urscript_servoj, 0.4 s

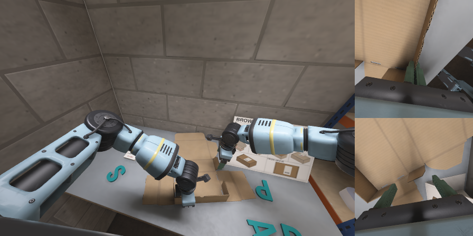R joints 97 29 -115 86 87 -60 -25, 511 -172 112, 12 3 -99, 99 -11 11, 93. L joints 93 6 -122 102 78 -59 21, 317 -3 56, 0 -1 -100, -98 -20 0, 3. Torso joints 519. Base. Camera 94 10 660, 81 9 -58, 11 -99 0
servoj([1.6952, 0.5131, -2.0138, 1.4949, 1.5186, -1.0419, -0.4427]) # right
rq_move(39) # right
servoj([1.6286, 0.1107, -2.1223, 1.7829, 1.3642, -1.0294, 0.3738]) # left
rq_move(248) # left
set_torso([0.519])
set_base([0.000, 0.000, 0.0000])

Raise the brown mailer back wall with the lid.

servoj([1.6696, 0.4623, -1.9774, 1.3669, 1.6252, -1.1317, -0.8025]) # right
rq_move(23) # right
servoj([1.6102, 0.1045, -2.1340, 1.7573, 1.3577, -1.0255, 0.3858]) # left
rq_move(254) # left
